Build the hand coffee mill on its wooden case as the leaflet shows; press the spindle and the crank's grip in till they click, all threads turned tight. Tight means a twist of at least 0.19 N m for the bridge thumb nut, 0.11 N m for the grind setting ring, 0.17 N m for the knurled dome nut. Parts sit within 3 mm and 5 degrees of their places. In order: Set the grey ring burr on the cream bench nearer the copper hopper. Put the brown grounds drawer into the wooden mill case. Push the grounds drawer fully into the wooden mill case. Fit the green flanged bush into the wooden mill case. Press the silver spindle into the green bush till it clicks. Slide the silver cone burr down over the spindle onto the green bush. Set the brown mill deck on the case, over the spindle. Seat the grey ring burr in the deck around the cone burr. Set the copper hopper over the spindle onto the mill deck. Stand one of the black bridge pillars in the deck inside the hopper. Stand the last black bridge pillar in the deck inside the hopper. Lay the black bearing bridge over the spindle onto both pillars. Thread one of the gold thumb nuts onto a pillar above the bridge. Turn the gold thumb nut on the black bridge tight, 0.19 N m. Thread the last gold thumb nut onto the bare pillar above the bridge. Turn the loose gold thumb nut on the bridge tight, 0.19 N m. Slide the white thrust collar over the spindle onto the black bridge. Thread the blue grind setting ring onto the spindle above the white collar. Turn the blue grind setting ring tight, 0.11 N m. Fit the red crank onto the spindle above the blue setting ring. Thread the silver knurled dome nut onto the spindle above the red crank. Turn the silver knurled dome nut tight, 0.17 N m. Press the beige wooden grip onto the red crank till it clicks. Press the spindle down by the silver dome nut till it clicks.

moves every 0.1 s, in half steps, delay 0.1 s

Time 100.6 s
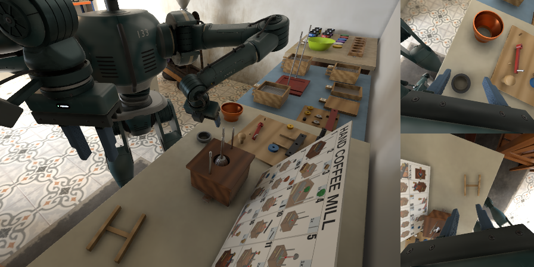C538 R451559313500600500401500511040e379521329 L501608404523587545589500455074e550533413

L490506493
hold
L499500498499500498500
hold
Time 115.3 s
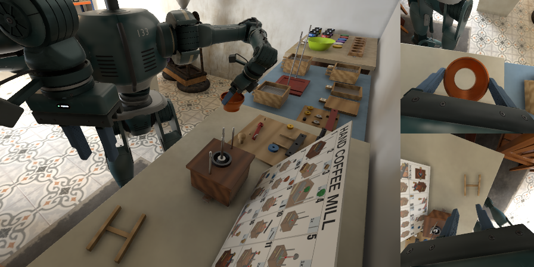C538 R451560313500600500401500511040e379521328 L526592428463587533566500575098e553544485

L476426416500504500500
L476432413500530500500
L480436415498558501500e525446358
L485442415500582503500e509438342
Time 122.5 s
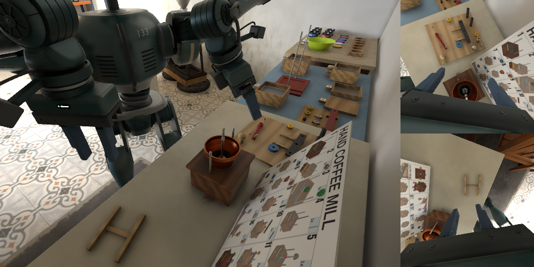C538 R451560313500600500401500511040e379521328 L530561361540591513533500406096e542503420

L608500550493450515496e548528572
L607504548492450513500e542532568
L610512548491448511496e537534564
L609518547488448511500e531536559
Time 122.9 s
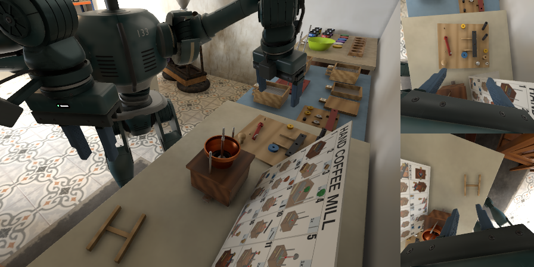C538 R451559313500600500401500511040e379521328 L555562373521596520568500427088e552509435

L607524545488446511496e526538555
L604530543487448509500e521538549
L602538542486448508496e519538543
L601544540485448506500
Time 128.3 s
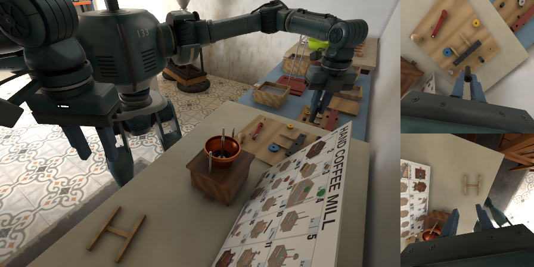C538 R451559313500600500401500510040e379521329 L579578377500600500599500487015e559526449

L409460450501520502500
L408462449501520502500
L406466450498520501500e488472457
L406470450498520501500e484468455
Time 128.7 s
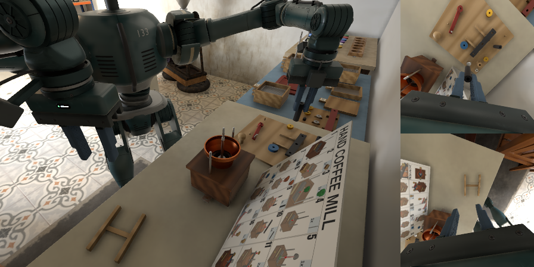C538 R451560313500600500401500511040e379521328 L560570366500600500596500473015e557522441

L405474448500520500500e481470447
L404478447500520500500e479474444
L402482448500520500500e475476439
L403486449498518501500e472478438
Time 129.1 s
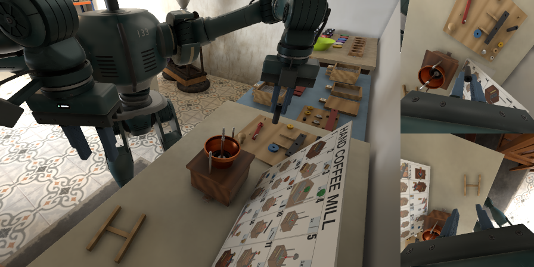C538 R451560313500600500401500511040e379521329 L537565354501600500591499458015e553516430

L402490448498518501500e467480435
L404496447500516500500e462484431
L403502445500516500500e458488429
L402508448498516501500e455492429
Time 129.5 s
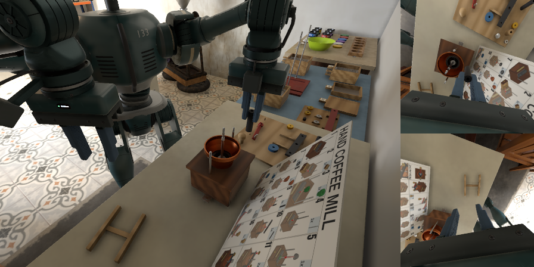C538 R451560313500600500401500511040e379521329 L519564345501600500586499449015e545512415

L405514448498514501500e453496433
L410520452498512501500e453502435
L430520462e459504448
L451518474500502500500e471508464
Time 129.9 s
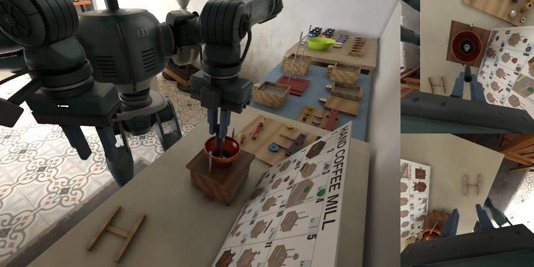C538 R451560313500600500401500511040e379521329 L501568335500600500581500442015e536512402

L475510486e483504480
L488504494e491500492
hold
hold
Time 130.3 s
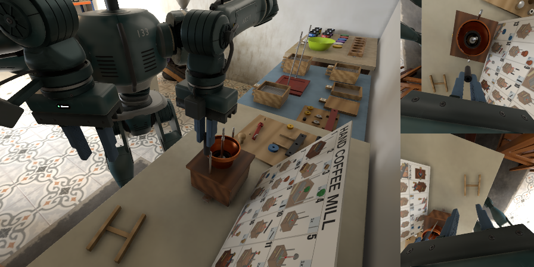C538 R451560313500600500401500511040e379521329 L497569333500600500581500442015e533512399

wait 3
L501502502
L504502505
L506504508
L506504508
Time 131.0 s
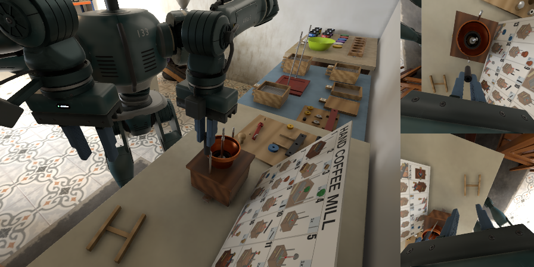C538 R451560313500600500401500511040e379521328 L498569334500600500581500442015e534512400

L506504508
L506504508
L506504508
L506504508
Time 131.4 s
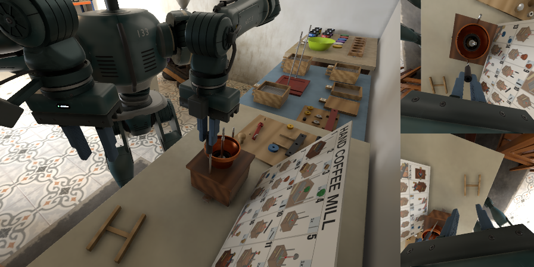C538 R451560313500600500401500511040e379521328 L499570336500600500581500442015e536513402

L505506506
L502508503
L501512502
L500512500
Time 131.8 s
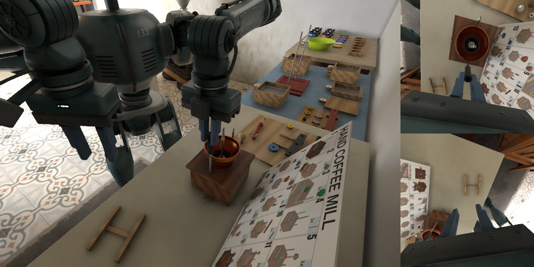C538 R451560313500600500401500511040e379521328 L500572337500600500581500442015e536514402

L500512500
L500510500
L500510500
L500510500
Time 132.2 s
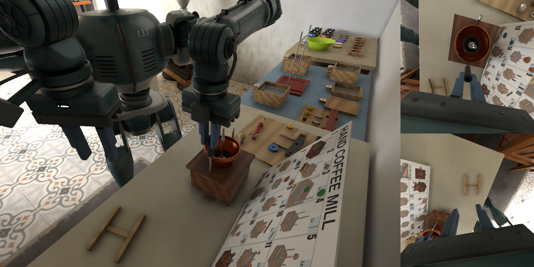C538 R451560313500600500401500511040e379521328 L500574337500600500581500442015e537515402

L500512500
L500512500
L500500500
hold
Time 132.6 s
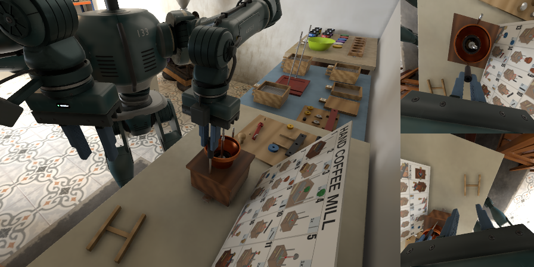C538 R451559313500600500401500511040e379521328 L500575337501600500581499442015e537515402

hold
hold
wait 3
L501500502
hold
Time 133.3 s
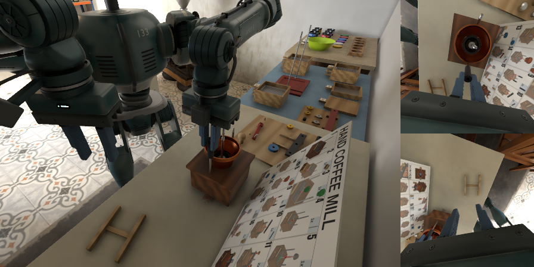C538 R451560313500600500401500511040e379521328 L500575337500600500581500442015e537515402

hold
L502500499
L500500497
hold
L499500498
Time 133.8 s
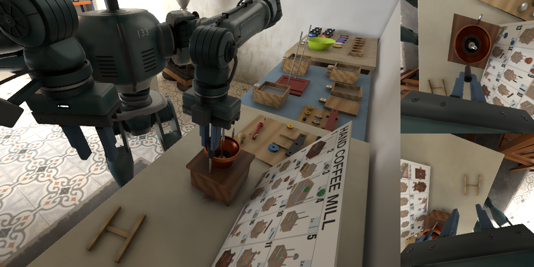C538 R451560313500600500401500511040e379521329 L500575337500600500581500442015e537515402

L497500500
L498500501
L500500503500502500500
hold
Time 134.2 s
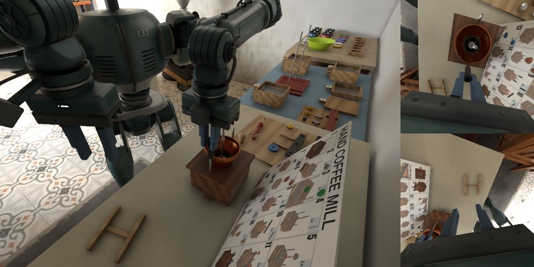C538 R451560313500600500401500511040e379521328 L500575337500600500581500442015e537515402

L503500500
hold
L503500498
L500500497
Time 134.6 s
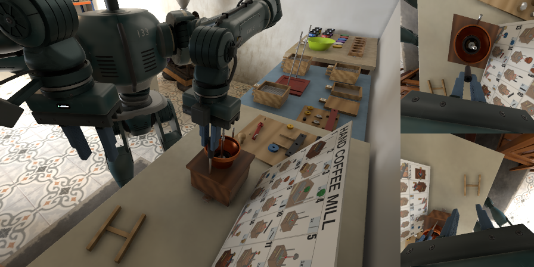C538 R451560313500600500401500511040e379521328 L500575337500600500581500441015e537515402

L499500496
L498500497
L497500500
L497500502
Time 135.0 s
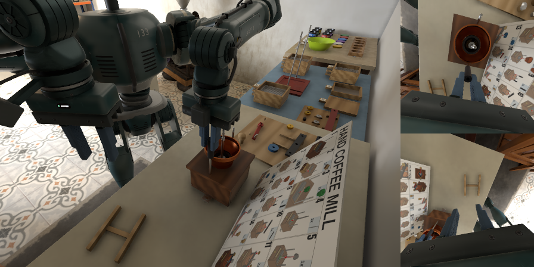C538 R451560313500600500401500510040e379521329 L500575337500600501581500441015e537515401

L500500503
hold
L502502499
L502506499
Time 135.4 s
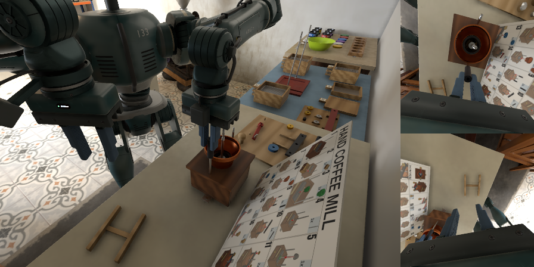C538 R451560313500600500401500511040e379521328 L500575337500600500581500441015e537516402

L502510499
L500512500
L500512500
hold
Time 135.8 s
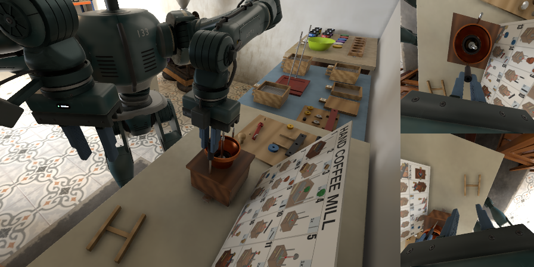C538 R451560313500600500401500511040e379521328 L500578337500600500581500441015e537517401

hold
hold
L500520500
L500540500
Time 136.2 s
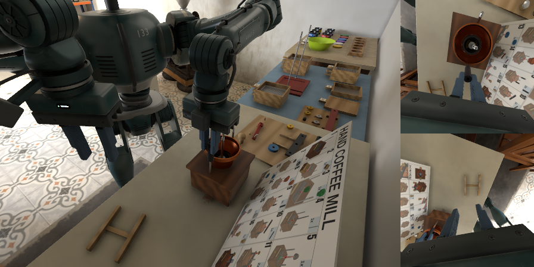C538 R451560313500600500401500511040e379521328 L500578337500600500581500441015e538517401

L501552502
L500548500e501514494
L500538500
L500526500
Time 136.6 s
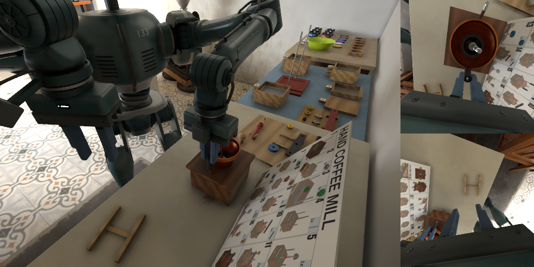C538 R451560313500600500401500511040e379521328 L500588337500600500581500441015e538521400

L500520500
L500516500
L500510500
hold
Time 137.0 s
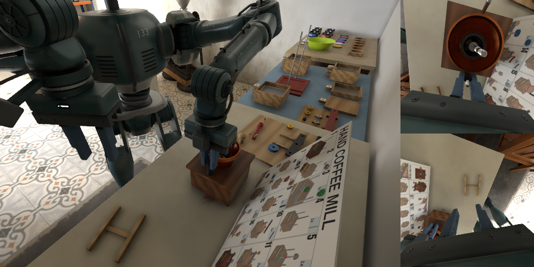C538 R451559313500600500401500511040e379521329 L500591337500600500581500441015e538522400

hold
L502500499
hold
hold
hold
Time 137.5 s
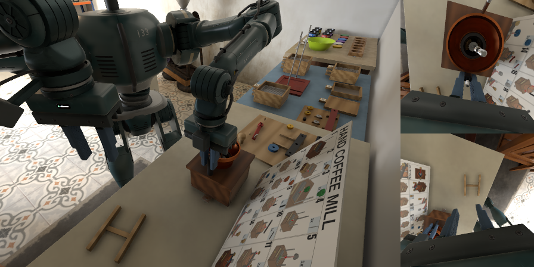C538 R451560313500600500401500511040e379521328 L500591337500600500581500441015e538522400

L500500500500500500510
hold
hold
L500500500
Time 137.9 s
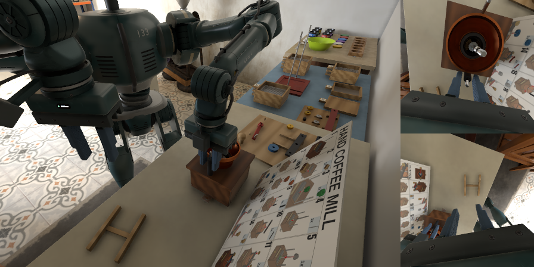C538 R451560313500600500401500511040e379521328 L500591337500600500581500441025e538522400

hold
L500484500
L500462500
L500440500
L501432502500500500509
L516428508500496500500e503466520
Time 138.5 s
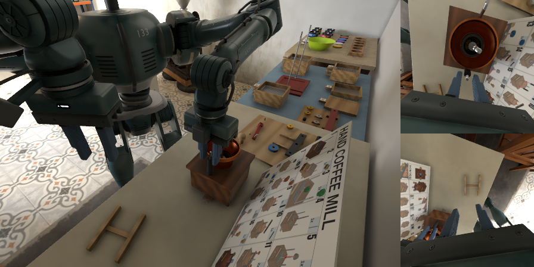C538 R451560313500600500401500511040e379521329 L500583337500600500581500441025e538518401

L537428517500492500500e512466533
L563426528500486500500e524472547
L577428538500480500500e530476558
L591436543500474500500e533480565
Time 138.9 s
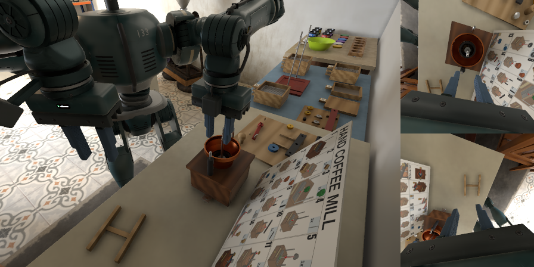C538 R451560313500600500401500511040e379521328 L509568341500600500585500447034e542512411

L596444546502470499500
L601456547502466499500
L604464550500466500500
L607476551500464500500e527506564
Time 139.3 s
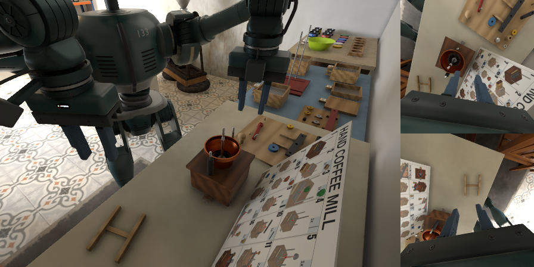C538 R451560313500600500401500511040e379521328 L529557351500600500594500467034e549511425

L608484552500464500500e524506559
L609496551502462499500e521512556
L608508552502462499500e521520552
L607520551502462499500e519526546
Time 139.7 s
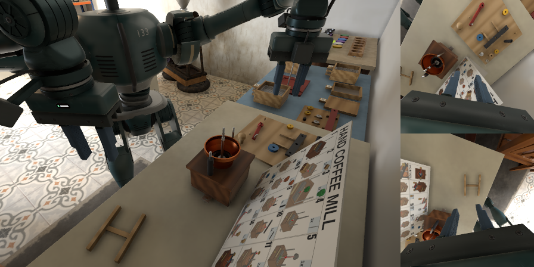C538 R451559313500600500401500511040e379521328 L552554361500600500600500493034e554514437

L607530551500462500500e518530541
L601544550500464500500e516530538
L596556546500464500500e513532535
L588570542502466499500e511528525
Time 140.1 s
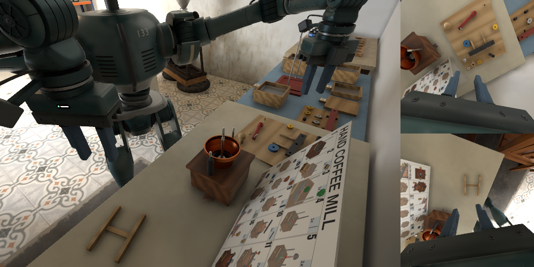C538 R451560313500600500401500511040e379521328 L574561372499600500598501520034e557520445

L580580538502466499500
L570592535500468497500
L561598529499470498500
L549604523499474498500
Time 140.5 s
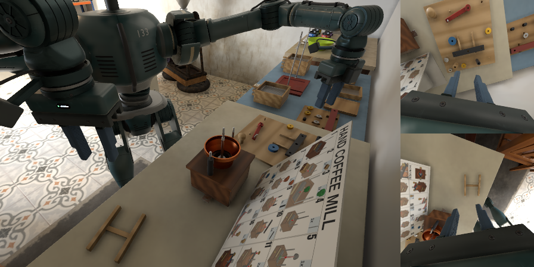C538 R451560313500600500401500511040e379521328 L590579380500600500590500543034e559528448

L537604517500476500500
L524586512500484500500
L516562508e500514497
L508536504
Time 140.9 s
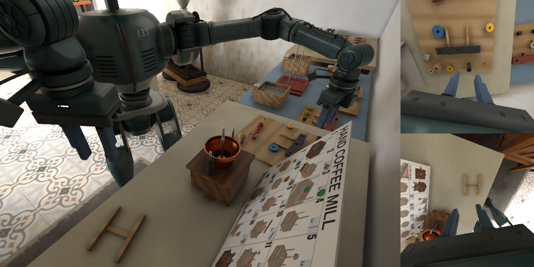C538 R451560313500600500401500511040e379521328 L597598383499600500583501555034e560533447

L503516500
hold
L500500500
hold
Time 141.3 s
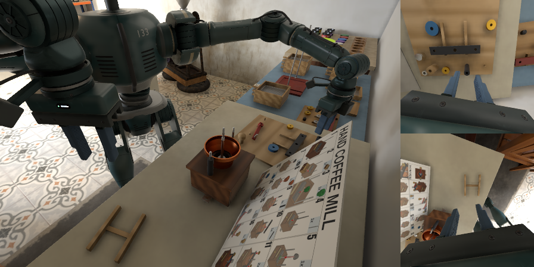C538 R451560313500600500401500511040e379521328 L598602383499600500583501555034e560534447

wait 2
L500516500
L500532500500500497500
L500540500
L500538500
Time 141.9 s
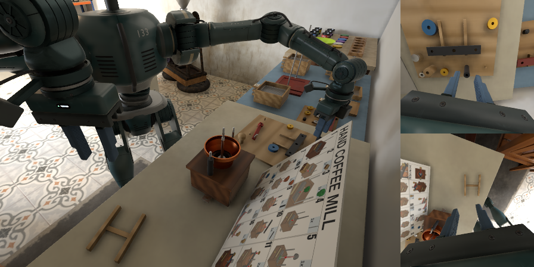C538 R451560313500600500401500510040e379521329 L598607383501600500583500555034e560535447

L500536500
L500534500
L500522500
hold
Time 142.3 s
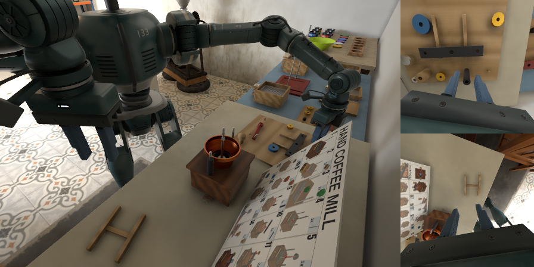C538 R451560313500600500401500510040e379521328 L598613383500600500583500555034e561538445

hold
L500498500500498500466
hold
hold
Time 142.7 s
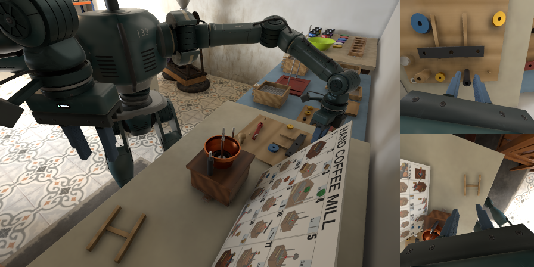C538 R451560313500600500401500511040e379521328 L598613383500600500583500556015e561538445

hold
hold
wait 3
L500482500
L500460500500502500500
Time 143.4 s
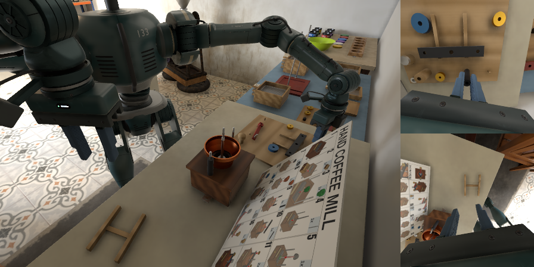C538 R451560313500600500401500511040e379521328 L598612383500600500583500556014e561537446

L493442498500504500500
L484434495500506500500
L463424487500516500500
L447420485501528502500
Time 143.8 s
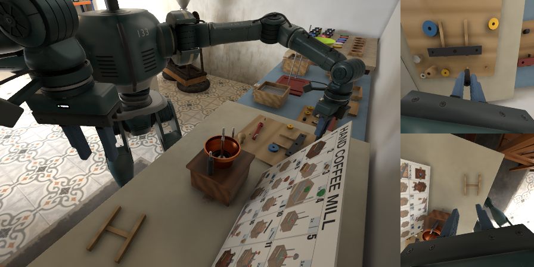C538 R451560313500600500401500511040e379521328 L595601382501600500585499553014e560534449

L430422479501536502500
L423428477501538502500e496476505
L419436475501542502500e494470499
L414442474501544502500
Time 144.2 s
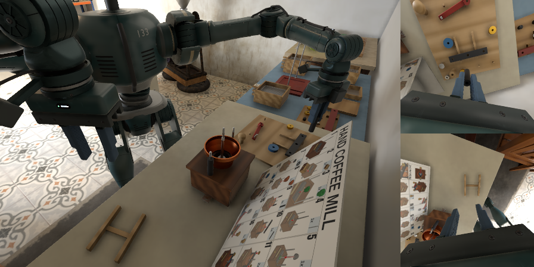C538 R451560313500600500401500511040e379521328 L579583378501600500597499526014e560529450

L411448473500546500500
L407452471498546501500
L407458471500548503500
L403462469501548502500
